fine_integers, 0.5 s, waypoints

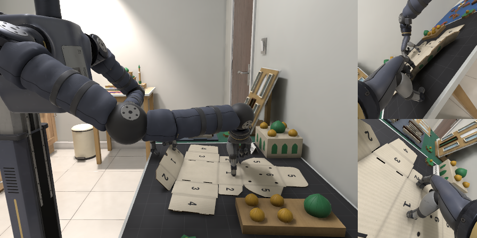R 614 18 16, 2 1 -100, 9 100 1, 82, tips 15 -3 124, 23 95 125, 7 93 125, -10 40 66, -22 39 59. L 378 78 34, 38 -16 -91, -84 36 -41, 40, tips 15 -10 115, 15 -85 116, 6 -43 74, -10 -40 66, -21 -39 60. Base. Camera 533 -797 378, -12 96 -24, 99 11 -2
61426,1770,1625,1350,31227,200,8156,1509,-263,12384,2318,9525,12546,662,9261,12481,-951,4020,6561,-2150,3934,5926,37823,7788,3429,-15793,23889,-5148,3982,1479,-960,11494,1511,-8538,11640,605,-4344,7382,-1030,-4022,6632,-2109,-3853,6005,0,0,0

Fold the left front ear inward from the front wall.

61323,1530,-163,1370,31389,8,7859,1509,437,12484,2312,9469,12553,577,10292,12591,-955,3997,6484,-2131,3937,5909,39710,7739,4150,-15788,23919,-5117,3762,1476,-954,11494,1557,-8027,11518,571,-4331,7457,-1043,-4042,6620,-2071,-3848,6086,-20,0,4
